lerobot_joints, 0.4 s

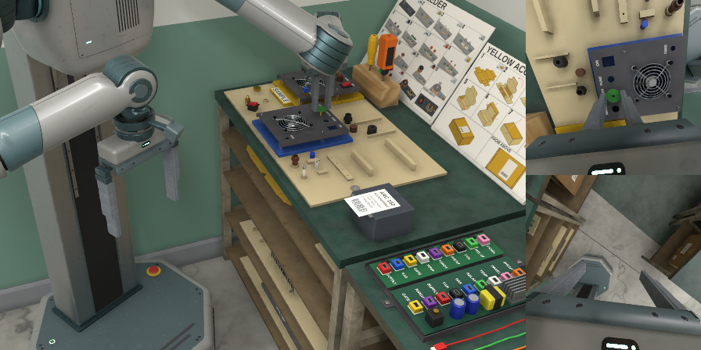R joints 67 49 -68 129 -100 102 -104, 467 -232 300, 0 0 -100, 0 -100 0, 128. L joints 64 13 116 108 -60 -81 23, 252 637 83, 0 0 -100, -47 -88 0, 32. Torso joints 838. Base. Camera 1230 -819 1027, -52 63 -57, 77 64 1
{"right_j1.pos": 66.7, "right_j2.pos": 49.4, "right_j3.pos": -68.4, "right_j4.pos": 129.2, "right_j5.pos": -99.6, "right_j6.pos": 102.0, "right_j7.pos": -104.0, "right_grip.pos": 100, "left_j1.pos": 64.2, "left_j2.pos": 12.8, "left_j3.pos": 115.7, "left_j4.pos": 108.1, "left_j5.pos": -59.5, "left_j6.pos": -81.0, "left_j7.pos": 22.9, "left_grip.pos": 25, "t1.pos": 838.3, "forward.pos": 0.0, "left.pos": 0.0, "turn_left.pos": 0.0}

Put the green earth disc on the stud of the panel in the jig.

{"right_j1.pos": 66.7, "right_j2.pos": 49.4, "right_j3.pos": -68.4, "right_j4.pos": 129.2, "right_j5.pos": -99.6, "right_j6.pos": 102.0, "right_j7.pos": -104.1, "right_grip.pos": 100, "left_j1.pos": 63.7, "left_j2.pos": 12.8, "left_j3.pos": 116.2, "left_j4.pos": 107.5, "left_j5.pos": -59.1, "left_j6.pos": -80.6, "left_j7.pos": 23.1, "left_grip.pos": 19, "t1.pos": 838.3, "forward.pos": 0.0, "left.pos": 0.0, "turn_left.pos": 0.0}
